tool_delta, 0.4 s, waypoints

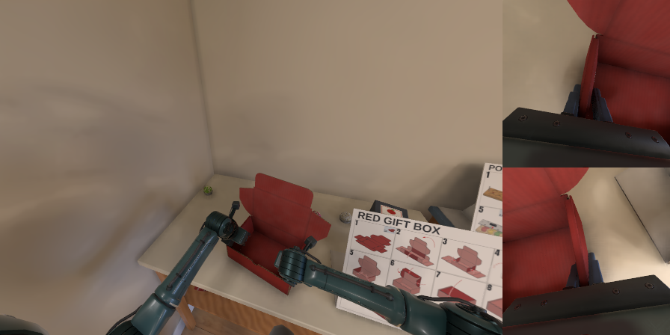R 152 592 305, 25 88 41, 85 0 -53, 9. L -37 581 426, 29 86 42, 84 -2 -54, 22. Base. Camera 1396, 0 52 85, 100 0 0

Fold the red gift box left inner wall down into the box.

R494504513498503499498 L497491507503499501479 B500500500
